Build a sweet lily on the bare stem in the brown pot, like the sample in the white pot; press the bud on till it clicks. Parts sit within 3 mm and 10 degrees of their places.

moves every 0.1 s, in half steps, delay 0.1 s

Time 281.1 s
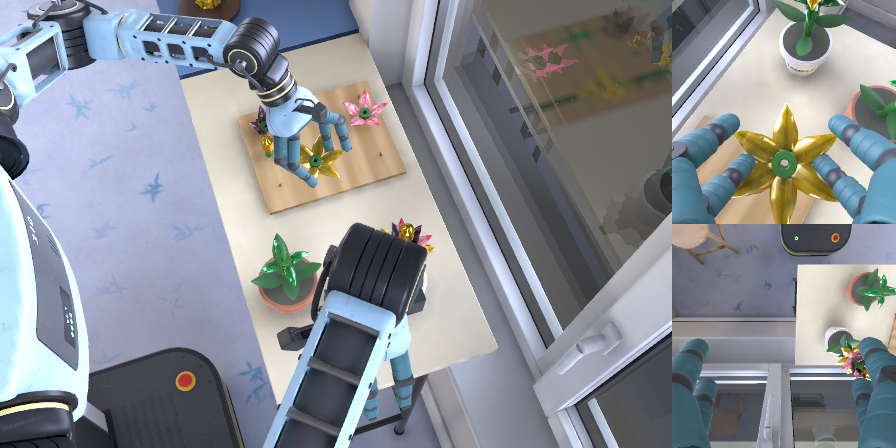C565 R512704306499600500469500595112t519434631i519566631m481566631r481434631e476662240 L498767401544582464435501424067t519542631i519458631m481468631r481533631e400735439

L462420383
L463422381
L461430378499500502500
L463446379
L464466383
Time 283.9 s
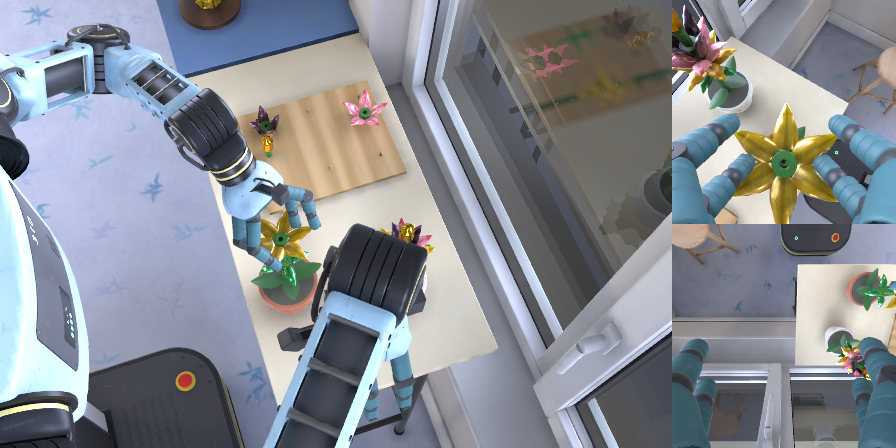C565 R512704306500600500469500595112t519434631i519566631m481566631r481434631e476662240 L487754361544582463436500423067t519542631i519458631m481468631r481533631e414740431

L498508501
hold
hold
hold
hold
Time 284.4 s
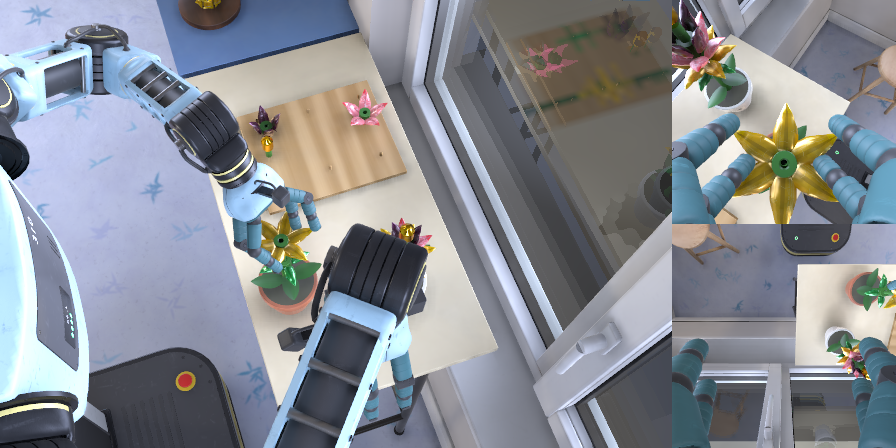C565 R512704306500600500469500595112t519434631i519566631m481566631r481434631e476662240 L487755361544582463436500423067t519542631i519458631m481468631r481533631e413741431

L496518499
L496538499
L496558499
L496568501
L496562501
L496550501
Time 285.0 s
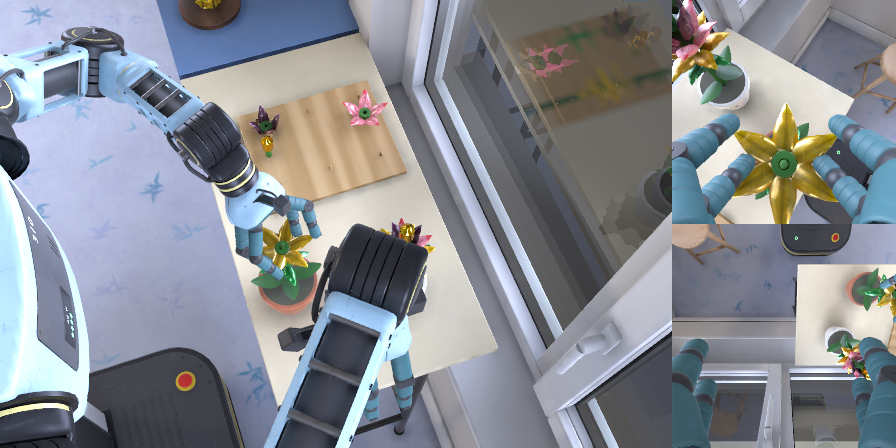C565 R512704306499600500469500595112t519434631i519566631m481566631r481434631e476662240 L487763361544582463436500424067t519542631i519458631m481468631r481533631e410742431

L496530499
hold
hold
hold
hold
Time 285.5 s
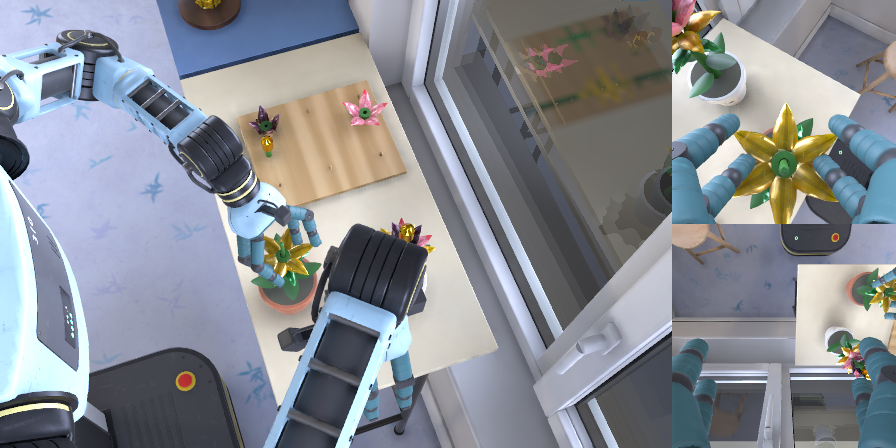C565 R512704306500600500469500595112t519434631i519566631m481566631r481434631e476662240 L486769361544582463436500424067t519542631i519458631m481468631r481533631e407744431

Lm500509499r500491499
L498498499m500503500r500497500
Lt500501500i500499500m500499500r500501500e502506494
L498494499t500504500i500496500m500497500r500503500
L498480501t500504500m500496500r500505500
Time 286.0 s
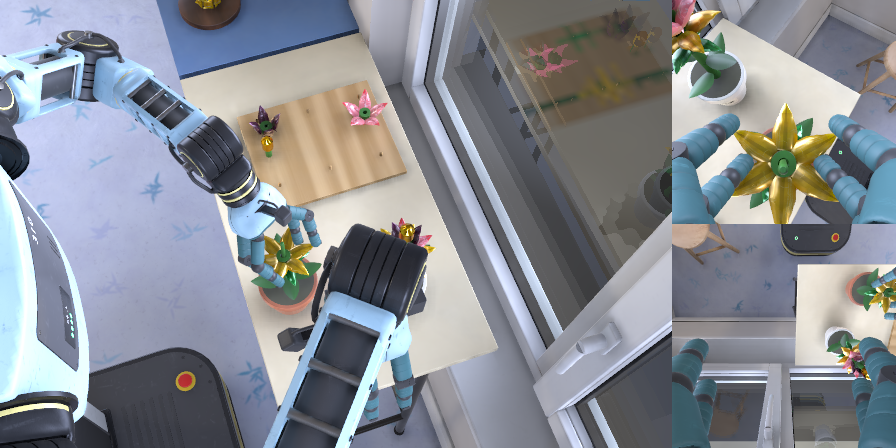C565 R512704306500600500469500595112t519434631i519566631m481566631r481434631e476662240 L487769361544582463436500423068t519542631i519458631m481466631r481534631e407744431

L497460503500498500500t500501500i500499500
L504434516500496500500m500493500r500507500
L510418532500492500500m500492500r500507500
L523424564500484500500
L532444591500476500500
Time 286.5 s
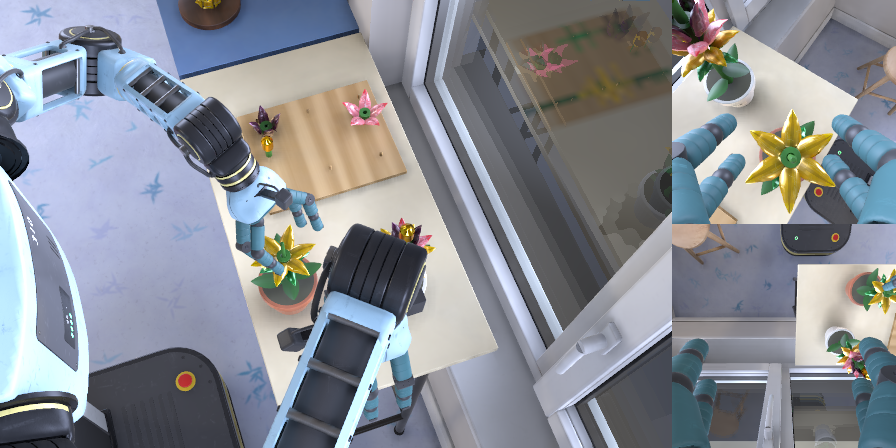C565 R512704306500600500469500595112t519434631i519566631m481566631r481434631e476662240 L488759364545582464438500422072t519544631i519456631m481458632r481542632e410742432

L541472614500468500500
L543496623500464500500
L544518625502460499500e469488517
L542534625502458499500e468496510
L541546622502458499500
